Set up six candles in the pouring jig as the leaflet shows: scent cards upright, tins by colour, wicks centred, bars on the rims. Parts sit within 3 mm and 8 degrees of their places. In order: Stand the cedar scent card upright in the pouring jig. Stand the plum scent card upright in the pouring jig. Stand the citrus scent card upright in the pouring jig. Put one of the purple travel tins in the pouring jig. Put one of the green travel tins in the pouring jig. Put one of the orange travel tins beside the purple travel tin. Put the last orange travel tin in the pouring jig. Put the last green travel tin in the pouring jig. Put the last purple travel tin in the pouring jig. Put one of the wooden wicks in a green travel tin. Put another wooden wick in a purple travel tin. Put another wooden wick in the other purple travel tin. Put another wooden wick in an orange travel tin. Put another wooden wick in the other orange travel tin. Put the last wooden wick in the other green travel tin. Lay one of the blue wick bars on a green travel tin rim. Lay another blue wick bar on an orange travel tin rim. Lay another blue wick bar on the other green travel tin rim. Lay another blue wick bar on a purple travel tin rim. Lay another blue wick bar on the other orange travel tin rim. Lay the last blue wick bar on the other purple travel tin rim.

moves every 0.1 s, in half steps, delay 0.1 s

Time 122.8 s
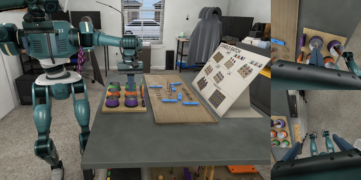C523 R401543454499600499405499470110e327500457 L496587456501600500400501496000e499545529

hold
hold
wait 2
L499502498499500503500
L499504498500500504500
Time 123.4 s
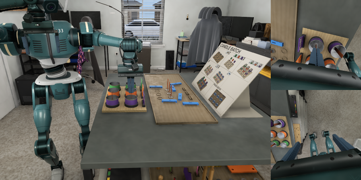C523 R401543454499600499405499470110e327500457 L496589456501600500400501496000e499546530

L501506497
L499508498
L500510500
L500510500
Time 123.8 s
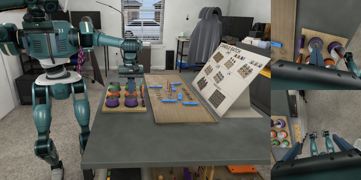C523 R401543454499600499405499470110e327500457 L496590456499600500400499496000e499547530

L500510500
L500510500
L500506500
L500502500
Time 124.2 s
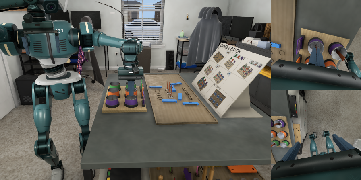C523 R401543454499600499405499470110e327500457 L496592456499600500400499496000e499547530

hold
hold
L500500500500500500513
hold
hold
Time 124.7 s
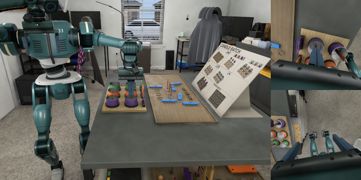C523 R401543454499600499405499470110e327500457 L496593456499600500400499496005e499547530

hold
L500492500
L500478500
L504458505
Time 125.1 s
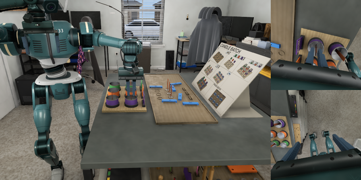C523 R401543454499600499405499470110e327500457 L496592456499600500400499496013e499547530

L511438513
L531440531500500500503
L558458555
L575480572
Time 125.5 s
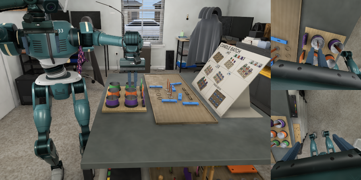C523 R401543454499600500405499470110e327500457 L499581459499600500400499496016e500543532

L582492580
L580498581
L580498579
L581496578502500499500
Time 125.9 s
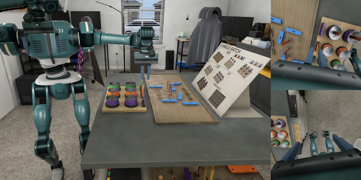C523 R401543454499600500405499470110e327500457 L516578475499600499400499496016e505542547

L582498580
L582498580
L582498580
L575508572
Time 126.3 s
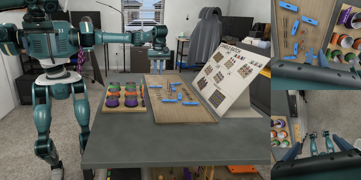C523 R401543454499600500405499470110e327500457 L533577492499600500400499496016e506540559

L564524561
L545536545
L524540523
L507530506
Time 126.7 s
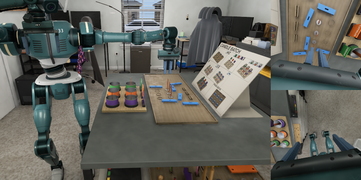C523 R401543454499600500405499470110e327500457 L546582506499600500400499496016e505540566

hold
hold
hold
L500500500
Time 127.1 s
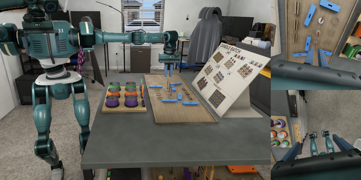C523 R401543454499600499405499470110e327500457 L547585506500600500400500496016e505540567

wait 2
L500512500
L502524499
L503534501
L500536500501500502500
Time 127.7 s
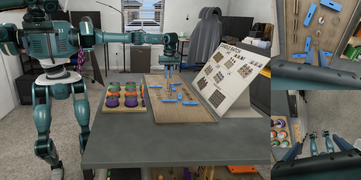C523 R401543454499600499405499470110e327500457 L548589506500600500400500496016e505540567

L498530501
L500520500
L500510500
hold
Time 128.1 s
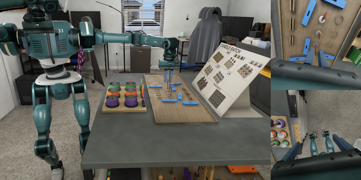C523 R401543454499600499405499470110e327500457 L548594506499600500400499496016e505541567

hold
L500500500500500500484
hold
hold
hold
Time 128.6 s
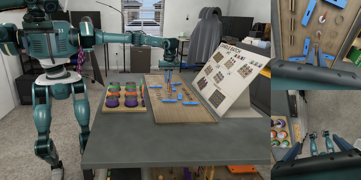C523 R401543454499600499405499470110e327500457 L548595506499600500400499496006e505541567

hold
hold
L500484500
L500466500
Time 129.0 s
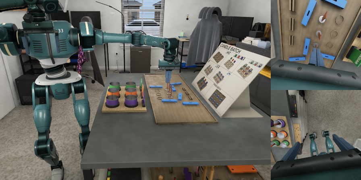C523 R401543454499600499405499470110e327500457 L548595506499600500400499496000e505541567

L499442498
L495426498
L473418485
L446428471e502486495
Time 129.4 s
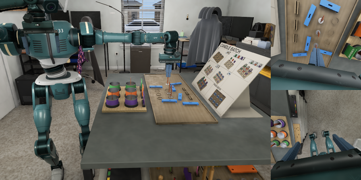C523 R401543454499600499405499470110e327500457 L547583506499600500400499496000e505540566

L422456459499500498500
L405484453
L400500451
L399502449
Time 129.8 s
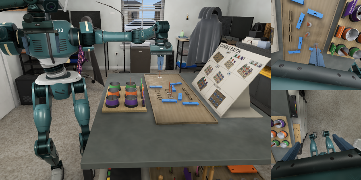C523 R401543454499600499405499470110e327499457 L532573498500600500400500496000e505538565

L396502448
L394502448500500500500
L399510449e501504457
L407522452e498506456
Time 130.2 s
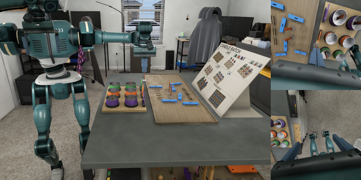C523 R401543454499600499405499470110e327499457 L510573487500600500400500496000e506540559

L433548466e498512473
L463570482
L487566494
L497546499
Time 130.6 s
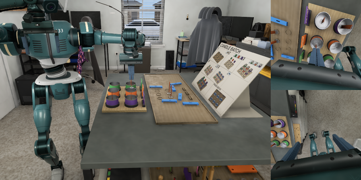C523 R401543454499600500405499470110e327500457 L495583480501600500400501496000e505542552

L500522500
hold
hold
hold
hold
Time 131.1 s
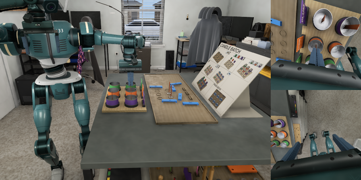C523 R401543454499600499405499470110e327500457 L495589480500600500400500496000e505543553

L502502499
L502504499501500502500
L502508499
L500508500
L500510500
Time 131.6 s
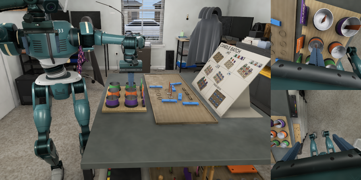C523 R401543454499600499405499470110e327500457 L495590480499600501400499496000e505544553

L500510500
L500510500
L500510500
L500508500
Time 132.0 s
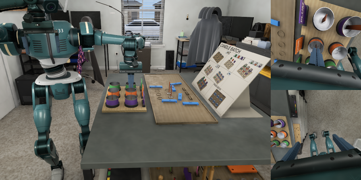C523 R401543454499600499405499470110e327500457 L495592480499600501400499496000e505544553

hold
hold
L500504500501500502513
hold
hold
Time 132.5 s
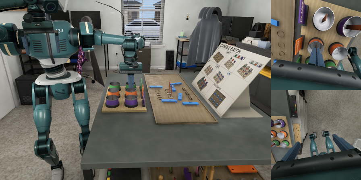C523 R401543454499600499405499470110e327500457 L495592480499600501400499496006e505544553

hold
L500492500
L500480500
L504462500
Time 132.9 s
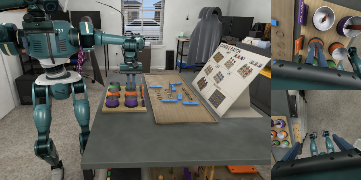C523 R401543454499600500405499470110e327500457 L495592480499600501400499496013e505544553

L511442502
L535440508499500498503
L567454519
L591474525
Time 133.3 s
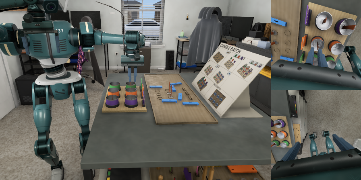C523 R401543454499600500405499470110e327500457 L499582480499600500400499496016e505542553

L601488528
L603494527
L603496529
L603496529
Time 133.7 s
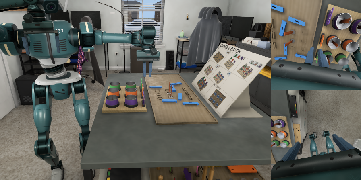C523 R401543454499600499405499470110e327500457 L519578486499600500400499496016e506540557

L605498528
L595508524499502498500
L579524521
L553536514
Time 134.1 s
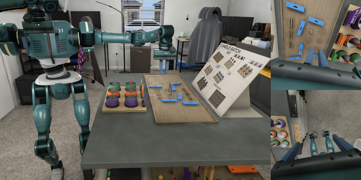C523 R401543454499600499405499470110e327500457 L541578492499600500400499496016e506540555

L526538505501500497500
L506528500
L500514500
hold
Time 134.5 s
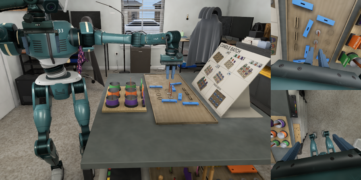C523 R401543454499600499405499470110e327500457 L548585494499600500400499497016e505541554

L500500500
hold
hold
L502512499
L502524499501498502500
